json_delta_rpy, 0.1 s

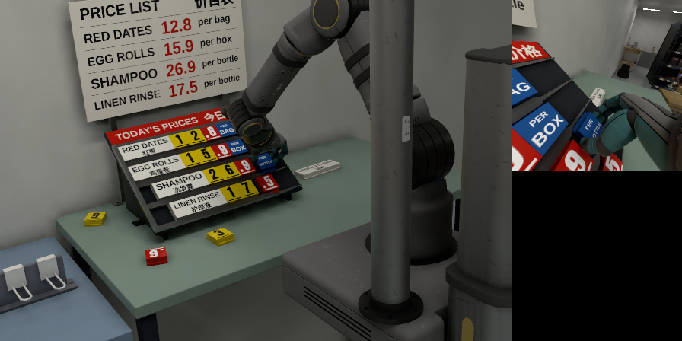R 549 -26 90, 56 -1 -83, 0 -100 1, 35, tips 14 15 104, 18 63 105, 4 63 105. Base. Camera -640 706 574, 81 -48 -34, -53 -84 -7

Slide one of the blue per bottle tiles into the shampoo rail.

{"arm": {"grip": 0.25}}
